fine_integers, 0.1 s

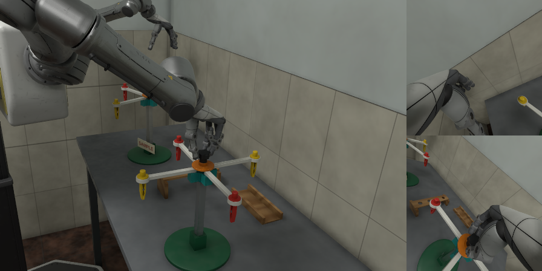R 322 -516 309, 0 0 -100, 99 15 0, 28, tips 15 26 134, 27 68 135, 7 74 136, -11 47 60. L 658 230 432, 0 0 -100, -100 0 0, 104, tips 9 10 133, 25 -112 135, 7 -113 135, -11 -113 131. Base. Camera -200 -1175 705, 57 72 -39, 80 -60 5
32154,-51560,30944,-20492,-23778,31,2807,1461,2650,13413,2677,6798,13475,663,7355,13558,-1077,4703,6009,65841,22986,43204,22208,-22212,-32,10370,877,991,13309,2492,-11246,13485,652,-11256,13531,-1135,-11316,13132,0,0,0

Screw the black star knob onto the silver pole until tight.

32151,-51547,30933,-20503,-23765,41,3785,1410,2147,13313,2679,7704,13474,718,8009,13458,-1077,4603,6309,65840,22998,43200,22202,-22204,-27,10370,877,991,13309,2492,-11246,13485,652,-11256,13531,-1135,-11316,13132,3,-19,1
